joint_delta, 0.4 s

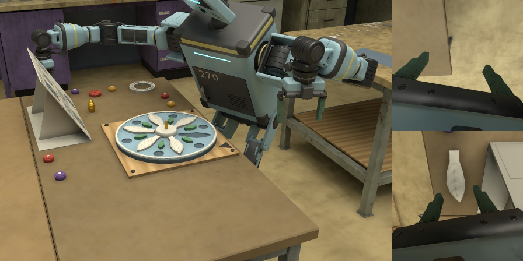R joints 107 77 -73 60 86 -93 -1, 452 -694 69, 1 1 -100, 29 96 1, 62. L joints 154 78 -100 98 -79 113 -115, 422 496 243, 0 0 -100, -69 72 0, 110. Torso joints 383. Base. Camera 1612 985 835, -72 -53 -46, -60 80 1

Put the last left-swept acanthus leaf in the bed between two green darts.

R442513491515525560508500 B500500500
